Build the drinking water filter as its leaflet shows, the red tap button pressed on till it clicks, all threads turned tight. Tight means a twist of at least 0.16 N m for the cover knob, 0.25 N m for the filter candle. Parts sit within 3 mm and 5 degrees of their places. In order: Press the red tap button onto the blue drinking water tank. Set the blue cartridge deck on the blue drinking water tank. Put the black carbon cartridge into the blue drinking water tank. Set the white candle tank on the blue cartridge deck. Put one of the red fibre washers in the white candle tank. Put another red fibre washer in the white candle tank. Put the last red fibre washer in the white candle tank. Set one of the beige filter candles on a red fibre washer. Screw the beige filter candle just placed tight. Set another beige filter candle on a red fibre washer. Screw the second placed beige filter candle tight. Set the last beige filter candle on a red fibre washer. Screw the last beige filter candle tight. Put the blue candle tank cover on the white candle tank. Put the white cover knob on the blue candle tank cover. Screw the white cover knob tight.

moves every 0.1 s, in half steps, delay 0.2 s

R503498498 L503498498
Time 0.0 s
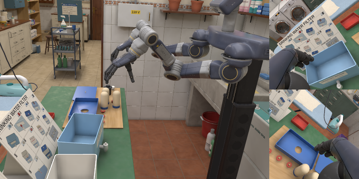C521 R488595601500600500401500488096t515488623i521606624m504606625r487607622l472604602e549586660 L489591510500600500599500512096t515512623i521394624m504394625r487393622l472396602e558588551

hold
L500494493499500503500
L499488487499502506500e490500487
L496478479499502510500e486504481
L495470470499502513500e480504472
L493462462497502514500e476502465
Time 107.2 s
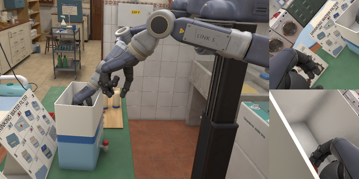C521 R447633499500600500412500452025t515527624i524566626m507566625r490542557l478542552e491554583 L491566412500600501597500474020t515470624i524435626m506435626r490460566l479461559e588527376

R501500506
R499500506
R497500502
R497498499
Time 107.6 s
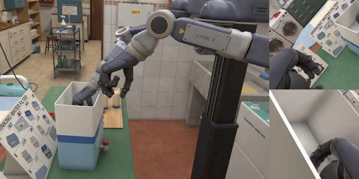C521 R447633499500600500412500452025t515527624i524566626m507567625r490542557l478542552e492554584 L491566412500600501597500474020t515470624i524435626m506435626r490460566l479461559e588527376

R499498498
R502500499
hold
R504502502
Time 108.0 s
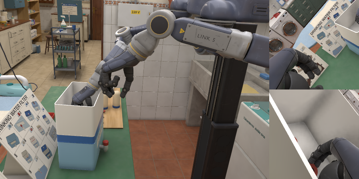C521 R447634499500600500412500452025t515526625i524566626m507566625r490542557l478542552e491554583 L491566412500600501597500474020t515470624i524435626m506435626r490460566l479461559e588527376

R505502504
hold
hold
hold
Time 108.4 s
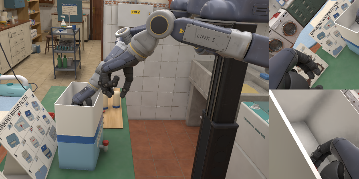C521 R447634499500600500412500452025t515527625i524566626m507566625r490542557l478542552e492555583 L491566412500600501597500474020t515470624i524435626m506435626r490460566l479461559e588527376

hold
R501504502
R501508502
hold
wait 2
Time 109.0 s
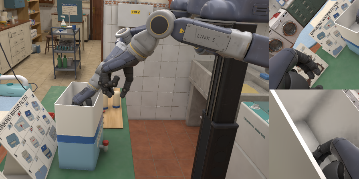C521 R447635499500600500412500452025t515527625i524566626m507566625r490542557l478542552e492556583 L491566412500600501597500474020t515470624i524435626m506435626r490460566l479461559e588527376

hold
R504500502
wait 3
Rt500504499i500499500m500498500
Rt500499500i500499500m500499500
Rt500498500i500502500m500501500
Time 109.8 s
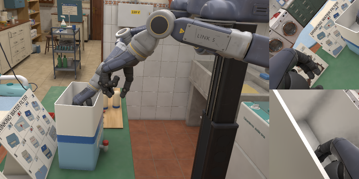C521 R447635499500600500412500452025t515527625i524566626m507566625r490542557l478542552e492556583 L491566412500600501597500474020t515470624i524435626m506435626r490460566l479461559e588527376

Rt500497500i500503500m500503500
Rt500497500i500505500m500504500
Rt500495500i500508500m500505500r500500502l500499502
Rt500495500l500498504
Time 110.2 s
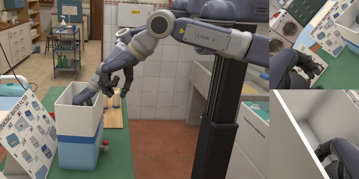C521 R447635499500600500412500452029t515524625i524567626m507569625r490542557l478542552e492556583 L491566412500600501597500474020t515470624i524435626m506435626r490460566l479461559e588527376

Rt500498500i500506500r500498506l500500503
R501492502r500500504l501499504
R501480502i500502499r500500504l501498503
R501458502t500501500i500498500r500500502l501499503e493472507
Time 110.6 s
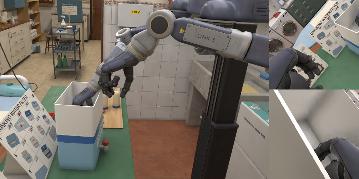C521 R447635499500600500412500452039t515520625i524575626m507573625r490541562l478541556e492556583 L491566412500600501597500474020t515470624i524435626m506435626r490460566l479461559e588527376

R503438501i500497500r500500502e489458509
R504416502500498500500r500500502e489446512
R504402502e491436515
R502392503502498499500r500499501e491434508
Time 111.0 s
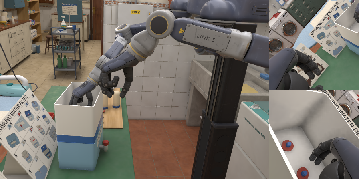C521 R447625499500600500412500452038t515521625i524574626m507573625r490541565l479539559e491550584 L491566412500600501597500474020t515470624i524435626m506435626r490460566l479461559e588527376

R503390501t500498500i500502500m500502500e494430509
R504392502502498499500e496430505
R504398510t500498500
R505424530502498499500
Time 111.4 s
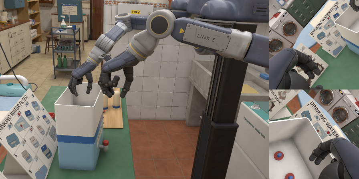C521 R447601499500600501413500451039t515520625i524574625m507574625r490540566l479539559e489536587 L491566412500600501597500474020t515470624i524435626m506435626r490460566l479461559e588527376

R506456555
R510492581502500499500e542488559
R512518599502500499500e555500569
R511530609502498499500e565510575 Le497498499
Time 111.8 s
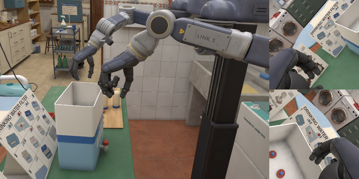C521 R448587507500600502413501450042t515519625i524575626m507575626r490540566l479539559e492526594 L491566412500600501597500474020t515470624i524435626m506435626r490460566l479461559e588527376

R512532610e572510570
R513532607e574512562
R514534605502498499500e575512557
R512532606e575506548
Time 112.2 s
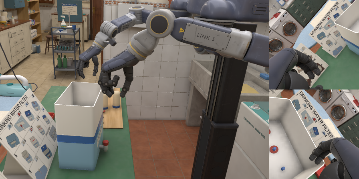C521 R450594531501600503414502449042t515519625i524575626m507575626r490540566l479539559e507527610 L491566412500600501597500474020t515470624i524435626m506435626r490460566l479461559e588526376

R513532607503498501500e575506541
R513530607e572504533
R513532607502500499500e568508526
R513532607502500499500e561514518
